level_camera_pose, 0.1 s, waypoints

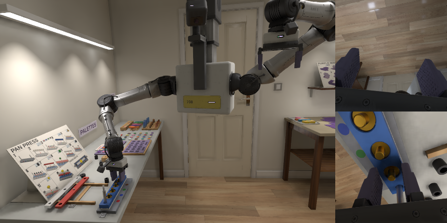R -275 497 860, 0 100 0, -96 0 30, 34. L 366 -14 631, 0 100 0, -90 0 44, 94. Base. Camera 1333, -1 19 98, 100 5 0
R431624465500600500404500530034 L591496408500600500410500544094 B500500500

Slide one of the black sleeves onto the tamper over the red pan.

R430612466
